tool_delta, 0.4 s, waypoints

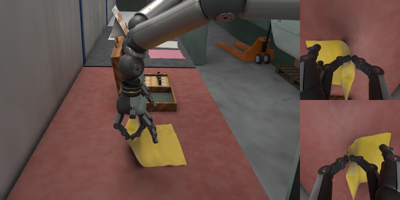R -59 495 1111, 0 100 0, 100 0 3, 0, tips 0 -9 144, 23 77 145, 0 6 145, -23 89 140. L -49 497 861, 0 100 0, -100 0 -3, 0, tips 0 12 143, 23 -77 145, 0 -5 144, -23 -77 145. Base. Camera 611, 1 40 92, 100 -2 0

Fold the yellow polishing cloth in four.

R501499501500500500500t500521489i500500500m500468479r500501499 L500501500500500500500t500481490i500499500m500528483r500499500 B500500500
